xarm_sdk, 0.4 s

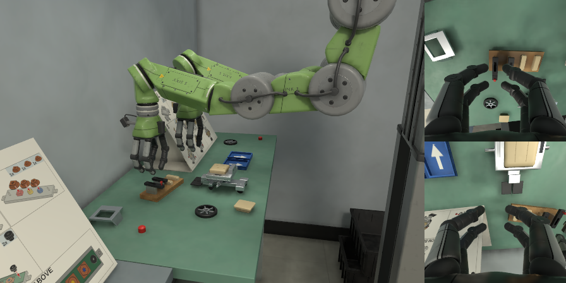R 541 -40 913, 0 -1 -100, -4 100 -1, 35, tips 18 -26 147, 18 25 146, -18 25 146, -18 -25 146. L 583 140 899, 0 0 -100, -10 -99 0, 23, tips 19 20 147, 18 -20 147, -18 -19 147, -18 19 147. Base. Camera 119 918 1245, 32 -90 -29, -94 -34 -1
right.set_servo_cartesian([540.6, -39.8, 913.1, -179.7, 0.0, -177.8])
right.set_gripper_position(236)
right.move_thumb(18.4, -25.5, 146.9)
right.move_index(18.4, 25.4, 146.3)
right.move_middle(-18.4, 25.0, 146.4)
right.move_ring(-18.4, -25.2, 146.1)
left.set_servo_cartesian([583.2, 139.9, 898.7, 179.9, 0.1, -5.8])
left.set_gripper_position(158)
left.move_thumb(18.5, 19.5, 146.9)
left.move_index(18.4, -19.9, 146.5)
left.move_middle(-18.4, -19.4, 146.8)
left.move_ring(-18.4, 19.4, 146.8)
base.move(0.0, 0.0, 0.0)

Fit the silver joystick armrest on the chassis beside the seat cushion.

right.set_servo_cartesian([539.9, -39.9, 913.5, -179.7, 0.0, -177.8])
right.set_gripper_position(235)
right.move_thumb(18.4, -25.4, 146.8)
right.move_index(18.4, 25.8, 146.1)
right.move_middle(-18.4, 25.3, 146.4)
right.move_ring(-18.4, -25.5, 146.2)
left.set_servo_cartesian([583.3, 140.4, 890.1, 180.0, -0.1, -5.8])
left.set_gripper_position(159)
left.move_index(18.4, -19.6, 146.4)
left.move_middle(-18.4, -19.5, 146.7)
left.move_ring(-18.4, 19.5, 146.8)
